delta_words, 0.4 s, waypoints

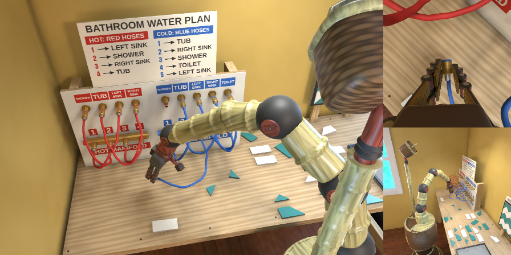R -184 939 870, -35 92 21, 53 1 85, 22. Base. Camera 1057, -2 62 78, 100 3 0

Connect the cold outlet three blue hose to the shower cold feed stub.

R right 35 up 129 away 75 cw 30 close 21
